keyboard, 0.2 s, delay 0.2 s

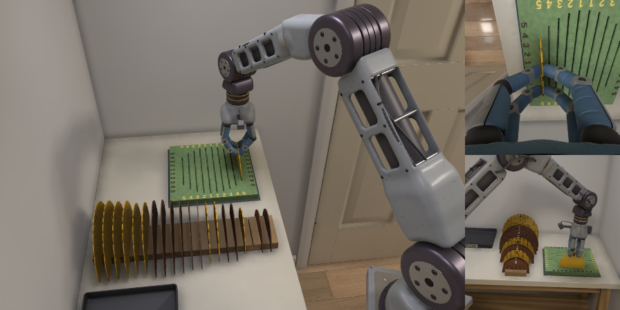R 17 772 966, 1 100 -7, -99 0 -11, 0, tips 18 -6 146, 18 7 145, -18 7 146, -18 -6 145. Base. Camera 854, 0 64 77, 100 0 0

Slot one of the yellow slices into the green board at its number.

> d2 f5 s4 i2
